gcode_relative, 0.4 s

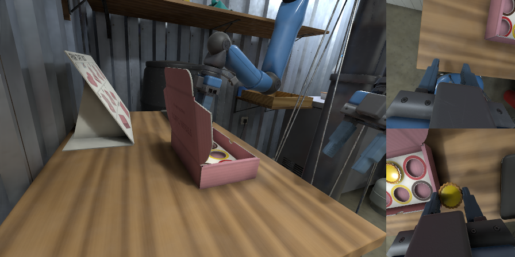R 490 -210 923, 21 -4 -98, -17 -99 1, 46. L 422 190 925, 40 -16 -90, -21 -98 8, 45. Base. Camera 834 295 1068, -51 -80 -32, -85 52 7

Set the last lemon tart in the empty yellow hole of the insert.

T1 G91 G1 X19.0 Y105.2 Z-3.3 A0.0 B0.0 C0.0 S44.8
